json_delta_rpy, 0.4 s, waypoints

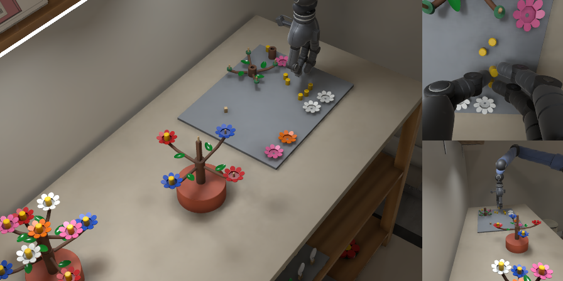R 676 -422 74, -1 -2 -100, -28 -96 2, 3, tips 0 -13 177, 15 15 179, -15 10 177. Base. Camera 306 1153 1390, 27 -65 -71, -93 -36 -3

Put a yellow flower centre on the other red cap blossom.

{"arm": {"position": {"x": 0.5, "y": 110.8, "z": 85.6}, "rotation": {"roll": 0.1, "pitch": 0.1, "yaw": 16.4}, "grip": 0.00, "thumb": {"thumb_x": 0.0, "thumb_y": 3.1, "thumb_z": -1.2}, "index": {"index_x": 0.0, "index_y": -4.4, "index_z": -1.7}, "middle": {"middle_x": 0.0, "middle_y": 0.1, "middle_z": 0.0}}}
